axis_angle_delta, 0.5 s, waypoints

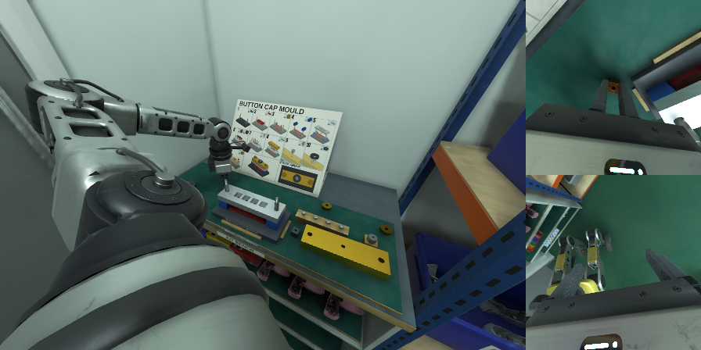R 200 -299 1053, 0 0 -100, 0 -100 0, 110. L 234 561 856, -1 0 -100, -29 -96 0, 19. Base. Head 58 35. Camera 87 75 1251, 43 69 -58, 85 -53 0

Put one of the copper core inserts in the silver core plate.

right position: 0.0 0.0 0.0
left position: 0.1 -0.2 4.0; gripper: 0.0
base: 0.0 0.0 0.0
head: -0.1 0.0
